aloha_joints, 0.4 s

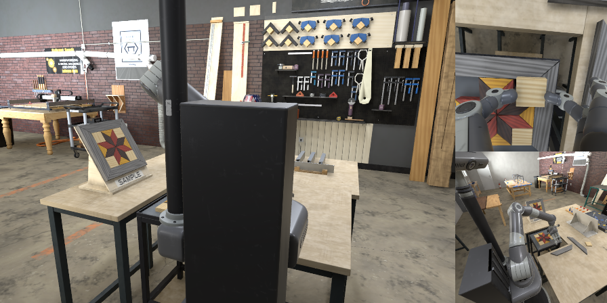R joints -82 57 -59 101 39 57 76, 527 352 66, 16 -4 -99, 2 -100 5, 48, tips 0 -37 159, 30 112 166, 0 34 161, -30 112 166. Torso joints 800. Base. Camera -599 -188 543, 90 38 -24, 39 -92 1
[-1.432, 0.994, -1.022, 1.758, 0.679, 0.997, 1.322, 0.31, 0.000, -0.037, 0.159, 0.030, 0.112, 0.166, 0.000, 0.034, 0.161, -0.030, 0.112, 0.166, 0.800, 0.000, 0.000, 0.000]

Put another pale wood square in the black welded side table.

[-1.448, 1.024, -0.995, 1.759, 0.715, 0.975, 1.351, 0.30, 0.000, -0.036, 0.159, 0.030, 0.112, 0.167, 0.000, 0.033, 0.161, -0.030, 0.112, 0.167, 0.800, 0.000, 0.000, 0.000]
